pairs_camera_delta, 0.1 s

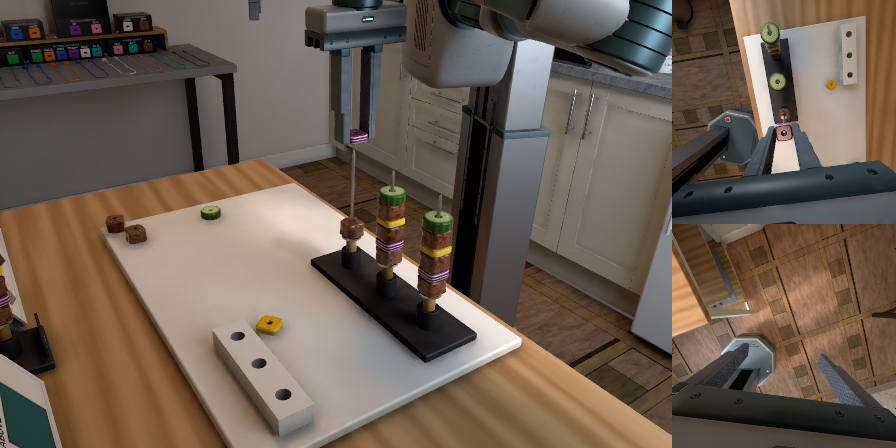R -216 -567 1543, -1 89 46, -8 -46 89, 128. L 26 -129 805, 0 89 46, -84 25 -48, 30. Base. Camera 496, 1 -89 -46

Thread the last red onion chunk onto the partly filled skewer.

L: position x=+0 y=+3 z=+1 grip=-2 | base forward=+0 left=+0 turn_left=+0.0
